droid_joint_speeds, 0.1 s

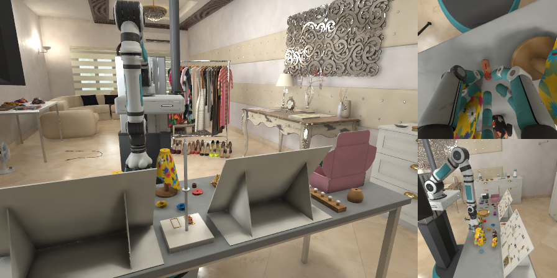R joints -2 49 134 2 -4 -28, 366 8 53, 0 0 -100, 89 46 0, 34, tips 0 -25 146, 24 -8 147, 15 20 146, -15 20 147, -24 -8 146. Torso joints 769. Base. Camera 1347 130 493, -96 17 -24, 17 99 1

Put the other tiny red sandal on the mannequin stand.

[0.00, 0.00, 0.00, 0.00, 0.00, 0.00, 0.79, 0.000, 0.000, 0.000, 0.000, 0.000, 0.000, 0.000, 0.000, 0.000, 0.000, 0.000, 0.000, 0.000, 0.000, 0.000, 0.000, 0.000, 0.000, 0.00]
